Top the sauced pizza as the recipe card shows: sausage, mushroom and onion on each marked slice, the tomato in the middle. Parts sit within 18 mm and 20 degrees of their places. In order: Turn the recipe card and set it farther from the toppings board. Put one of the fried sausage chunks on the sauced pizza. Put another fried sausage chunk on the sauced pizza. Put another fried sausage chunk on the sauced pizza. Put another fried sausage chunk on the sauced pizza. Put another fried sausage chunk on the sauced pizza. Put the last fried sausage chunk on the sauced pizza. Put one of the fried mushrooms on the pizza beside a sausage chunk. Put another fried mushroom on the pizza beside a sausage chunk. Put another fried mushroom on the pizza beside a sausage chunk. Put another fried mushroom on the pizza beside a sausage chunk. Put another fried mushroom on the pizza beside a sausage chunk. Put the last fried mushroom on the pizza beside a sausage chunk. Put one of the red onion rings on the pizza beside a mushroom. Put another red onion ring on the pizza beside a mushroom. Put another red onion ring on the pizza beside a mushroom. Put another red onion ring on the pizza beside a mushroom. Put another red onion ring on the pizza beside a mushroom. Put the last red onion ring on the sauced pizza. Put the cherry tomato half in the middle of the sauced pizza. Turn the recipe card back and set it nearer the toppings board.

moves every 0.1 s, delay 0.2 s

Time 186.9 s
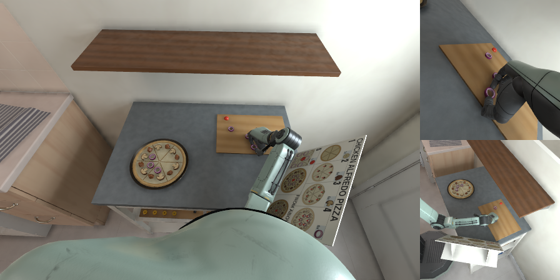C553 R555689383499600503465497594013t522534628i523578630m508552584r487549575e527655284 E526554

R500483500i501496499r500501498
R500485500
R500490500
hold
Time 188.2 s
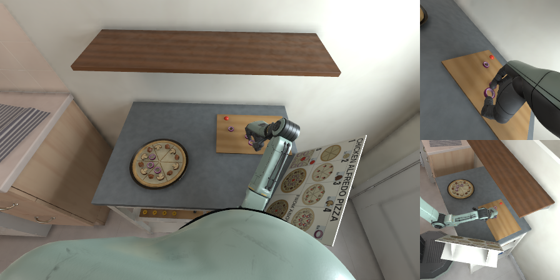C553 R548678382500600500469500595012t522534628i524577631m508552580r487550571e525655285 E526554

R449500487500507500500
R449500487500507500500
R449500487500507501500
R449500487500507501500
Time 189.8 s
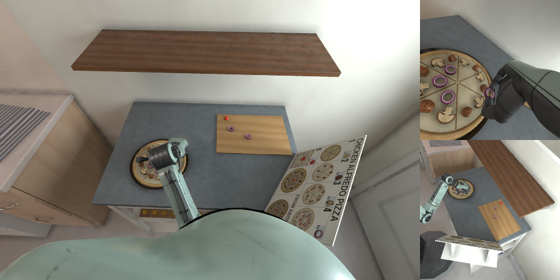C553 R460678359500600500513500599012t522534628i524577631m508552580r487550571e497663263 E526554

R494519498500501500500
R500516500
R500510500t501501500i500498499
R500505500t500501500i500499500
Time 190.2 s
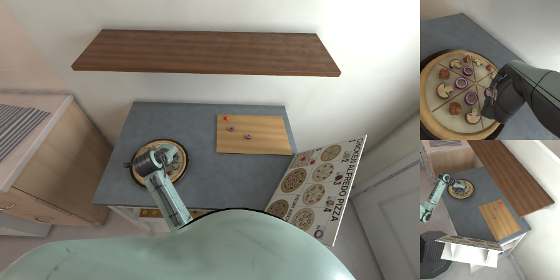C553 R451685356501600500517500599012t522534628i524577631m508552580r487550571e495663262 E526554

R500503500t500499500i500501500
hold
Rt500498500i500501500
hold
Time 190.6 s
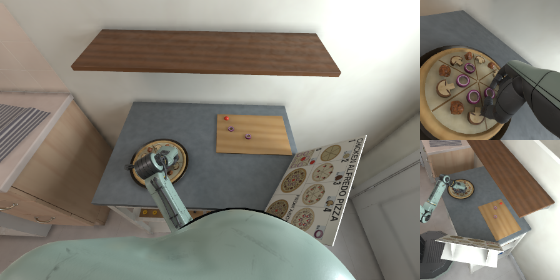C553 R451688357500600500517500599013t523533629i524578631m508552580r487550571e496663261 E526554

Rt500497500i500502499
Ri500502500
hold
hold
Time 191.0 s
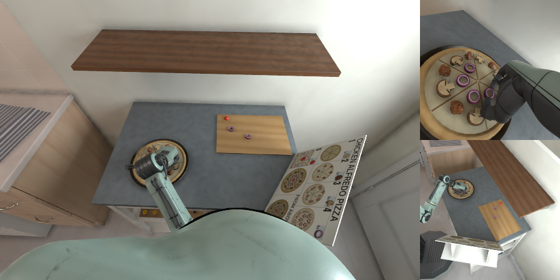C553 R451688357500600500517500599016t522531629i524579631m508552580r487550571e496663261 E526554

hold
R500496500
R501490500
R502483500t500501500i500501500m500500503r500499503
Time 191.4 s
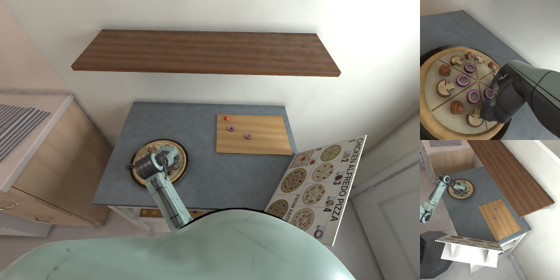C553 R451688357500600500517500599018t522529629i524580631m508552580r487550571e496663261 E526554

R506478502t500500499i499503500m500500506r500499506
R518479508t500499500m500500507r500499506
R532484514i499502499m500500505r500500505
R542491518m500500503
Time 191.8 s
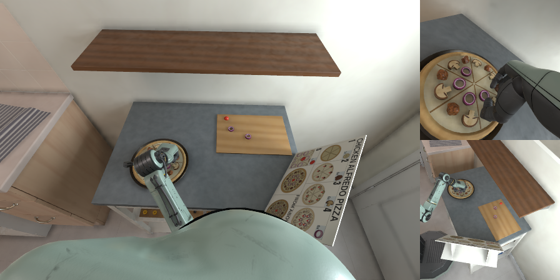C553 R452682357500600500517500599018t522530629i523582631m508552583r487549574e495663263 E526554

R546496520
R547498520m500500501
R547499520
R547500520
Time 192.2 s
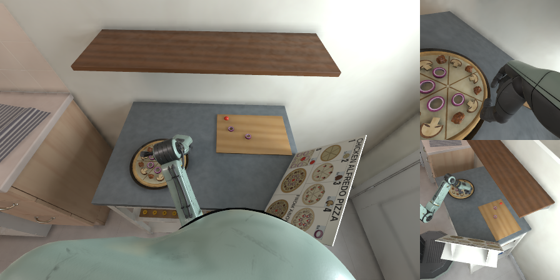C553 R469677364500600500517500599020t522529629i523584630m508552589r487549579e497663265 E526554

R547500520
R547500520
R547500519
R547500520
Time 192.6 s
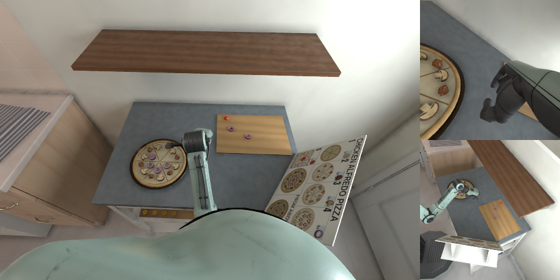C553 R490677373500600500516501599020t522529629i523584630m508552589r487549579e502662269 E526554

R547500520
R547500519
R547500520
R546499520
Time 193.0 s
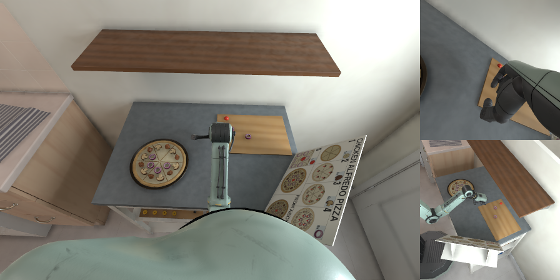C553 R511677382500600499517501599020t522529629i523584630m508552589r487549579e507660276 E526554

R546500519
R544501519
R540502517
R533503514
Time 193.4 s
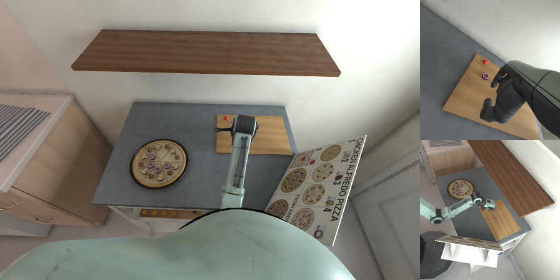C553 R532677391500600499517501599020t522529629i523584630m508552589r487549579e514657285 E526554

R526504511
R516505507
R508505503
R504503501
